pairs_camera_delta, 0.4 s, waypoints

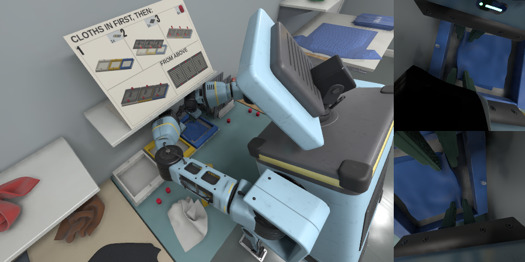R -25 -72 1089, 3 47 88, -72 -60 35, 16. L -85 -15 1051, 27 24 93, 72 59 -36, 16. Base. Camera 821, -9 -64 -76

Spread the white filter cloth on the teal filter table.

R: position x=-13 y=-27 z=-11 rotation rx=+1.5 ry=-2.0 rz=+1.5 | L: position x=-18 y=-26 z=-14 rotation rx=+2.4 ry=-1.8 rz=+1.3
